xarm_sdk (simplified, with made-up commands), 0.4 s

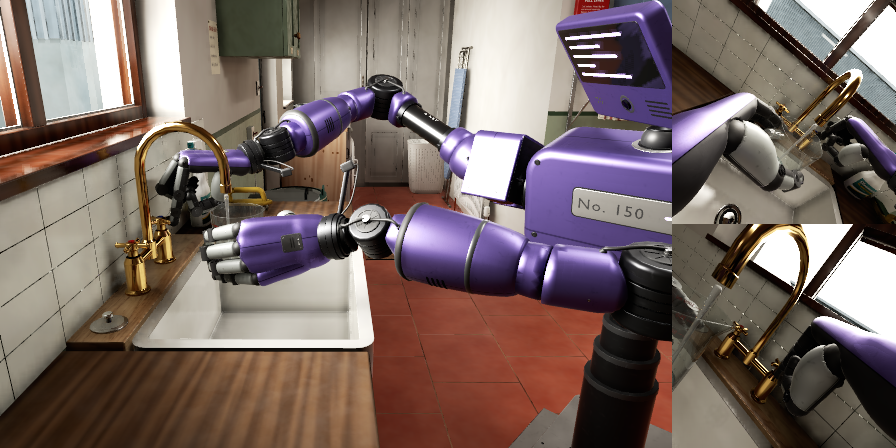R 787 -865 1019, 56 -16 -81, 78 -24 58, 0, tips 37 77 141, 31 79 216, 10 76 130, -17 70 116, -39 68 104. L 746 -633 1020, -18 -94 -29, -98 19 0, 105, tips 26 -17 218, 36 -148 219, 7 -147 219, -22 -143 213, -48 -156 191. Camera 1335 261 1383, -67 -67 -31, -71 71 0
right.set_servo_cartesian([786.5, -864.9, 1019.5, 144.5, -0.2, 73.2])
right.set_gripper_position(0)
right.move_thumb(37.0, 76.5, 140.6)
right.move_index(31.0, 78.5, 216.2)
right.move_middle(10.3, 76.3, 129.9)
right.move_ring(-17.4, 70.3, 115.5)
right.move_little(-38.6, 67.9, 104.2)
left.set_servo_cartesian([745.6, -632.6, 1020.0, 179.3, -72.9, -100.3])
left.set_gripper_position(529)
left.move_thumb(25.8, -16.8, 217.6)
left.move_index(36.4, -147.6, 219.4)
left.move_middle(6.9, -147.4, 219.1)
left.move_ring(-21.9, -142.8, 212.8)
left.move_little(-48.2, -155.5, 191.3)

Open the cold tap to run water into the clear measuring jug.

right.set_servo_cartesian([781.5, -861.3, 1019.5, 144.2, 0.0, 71.5])
right.move_thumb(37.1, 77.2, 140.2)
right.move_index(28.0, 88.5, 219.2)
right.move_middle(10.3, 76.3, 129.8)
right.move_ring(-17.4, 70.3, 116.1)
right.move_little(-38.5, 67.9, 104.1)
left.set_servo_cartesian([745.3, -633.5, 1019.7, 179.3, -72.8, -100.3])
left.set_gripper_position(454)
left.move_thumb(27.1, -39.5, 215.8)
left.move_index(35.8, -133.7, 218.4)
left.move_middle(7.3, -140.5, 218.3)
left.move_ring(-21.5, -140.9, 212.6)
left.move_little(-48.1, -155.6, 191.6)
